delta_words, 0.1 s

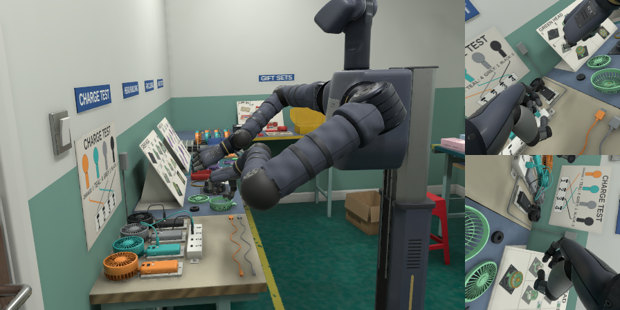R -154 370 1449, -65 57 50, -61 0 -80, 7, tips 18 31 107, 18 63 108, 7 44 74, -10 40 66, -21 39 60. L -59 402 1203, -21 96 18, 93 26 -28, 11, tips 17 -28 106, 18 -66 108, 6 -43 74, -10 -40 66, -21 -39 60. Base. Camera 521, -1 21 98, 100 3 0

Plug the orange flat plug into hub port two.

R right 0 tipaway 0 close 1t500500500i500500500m500500500r500500499l501500500 L right 25 down 2 away 15 tipaway 8 ccw 6 tipright 6 close 1t500500500i499500500m500500500r500500500l500499500 B500500500
